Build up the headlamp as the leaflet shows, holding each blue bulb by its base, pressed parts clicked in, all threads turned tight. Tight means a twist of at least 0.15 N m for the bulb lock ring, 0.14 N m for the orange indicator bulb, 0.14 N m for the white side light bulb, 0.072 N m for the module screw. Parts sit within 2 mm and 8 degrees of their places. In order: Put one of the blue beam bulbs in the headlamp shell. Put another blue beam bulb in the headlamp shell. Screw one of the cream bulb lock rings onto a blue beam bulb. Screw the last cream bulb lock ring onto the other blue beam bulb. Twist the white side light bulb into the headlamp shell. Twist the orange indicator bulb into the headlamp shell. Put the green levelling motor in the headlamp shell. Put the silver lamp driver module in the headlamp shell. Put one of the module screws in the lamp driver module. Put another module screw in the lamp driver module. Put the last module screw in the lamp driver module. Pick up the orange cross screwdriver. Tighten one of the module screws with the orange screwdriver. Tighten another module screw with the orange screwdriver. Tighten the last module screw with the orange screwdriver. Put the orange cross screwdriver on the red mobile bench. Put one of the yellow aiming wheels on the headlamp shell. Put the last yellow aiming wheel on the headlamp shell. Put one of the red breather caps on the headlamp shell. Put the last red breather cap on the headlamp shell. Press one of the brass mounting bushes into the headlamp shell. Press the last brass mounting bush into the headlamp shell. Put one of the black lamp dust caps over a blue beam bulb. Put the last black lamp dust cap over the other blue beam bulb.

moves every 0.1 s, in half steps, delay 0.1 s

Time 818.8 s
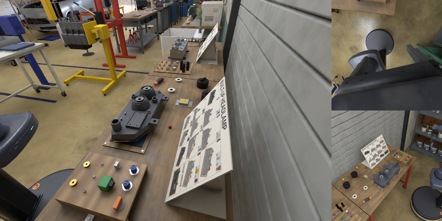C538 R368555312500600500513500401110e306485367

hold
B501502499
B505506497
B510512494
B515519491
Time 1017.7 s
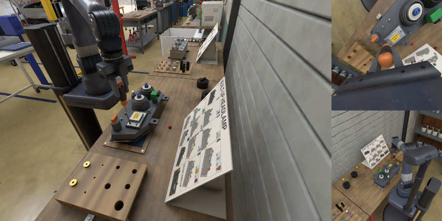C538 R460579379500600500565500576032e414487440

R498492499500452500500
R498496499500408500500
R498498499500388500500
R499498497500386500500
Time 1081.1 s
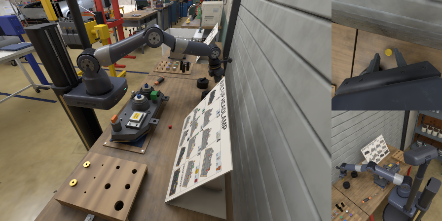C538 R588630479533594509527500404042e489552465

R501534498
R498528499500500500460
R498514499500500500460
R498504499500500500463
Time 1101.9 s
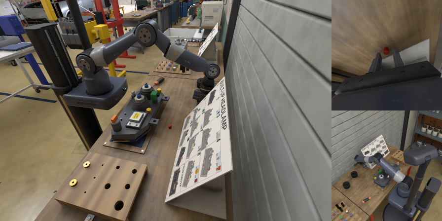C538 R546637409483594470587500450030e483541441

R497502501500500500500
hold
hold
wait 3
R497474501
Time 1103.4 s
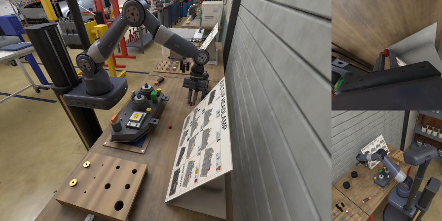C538 R528619416484594470587499450015e467514445

R384460489
R386466479
R386470472
R387472466
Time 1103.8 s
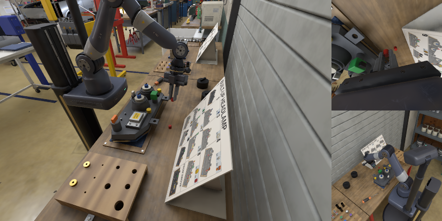C538 R503611413484594470587499451015e448499445

R388474462
R387476460
R386476462
R387476464
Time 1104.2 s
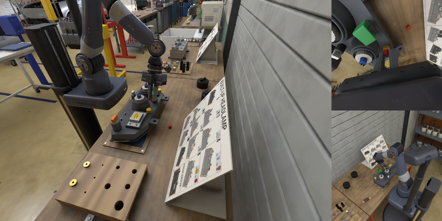C538 R478606405484594470587499451015e430490445

R391478466
R404482471
R424492481
R451516494
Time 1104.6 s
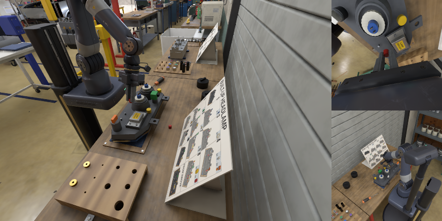C538 R456602399484594470587499450015e415486448

R471538502
R488544504
R496540500
R498528499
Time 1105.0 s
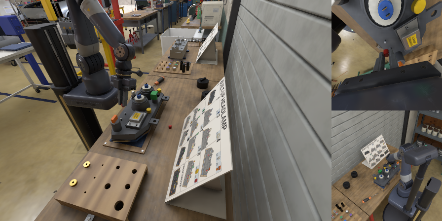C538 R450609399483594470587500450015e419487444

R500512500
R500502500
hold
R500500500
hold
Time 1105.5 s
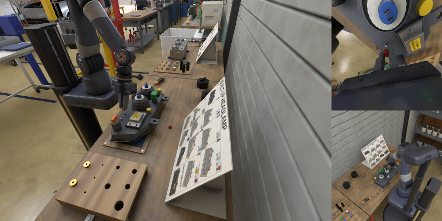C538 R450612399483594470587500450015e421488443

hold
hold
R501500498
hold
R500500500
hold
hold
R500500500
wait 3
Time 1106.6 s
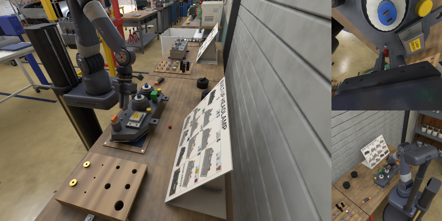C538 R450612399483594470587500450015e421488443

hold
R500514500
R498526499
R498528499
R500524500
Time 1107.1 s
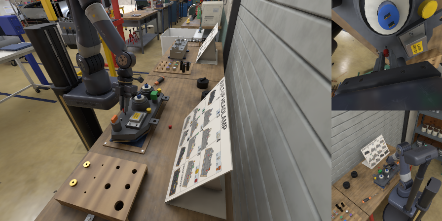C538 R450617398483594470587500450015e425489440

R500520500
R500516500
R500514500
R498514499
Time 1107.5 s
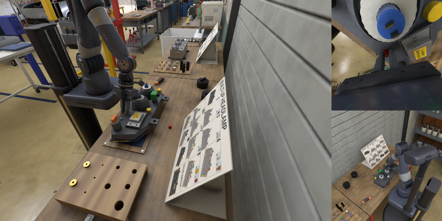C538 R450620398483594470587500450015e428491438

hold
hold
R500504500
R500498500
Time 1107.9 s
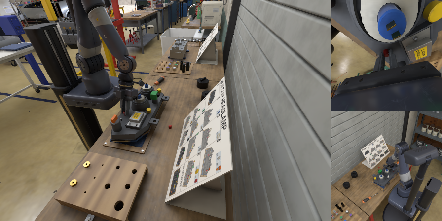C538 R450620398483594470587500450015e428491438

R500496500
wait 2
R500498500
R500500500500500500510
hold
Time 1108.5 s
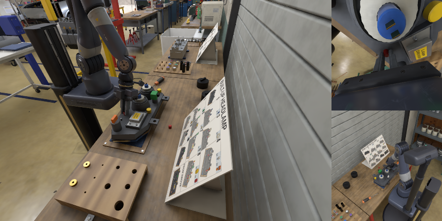C538 R450620398483594470587500450015e428491438

hold
hold
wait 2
R500474500
R504448500
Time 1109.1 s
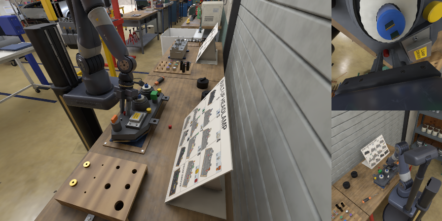C538 R450620398483594470587500450025e426490440

R520448497503500497500
R539460494508500497500
R557478492510500495500
R570496491511500494503
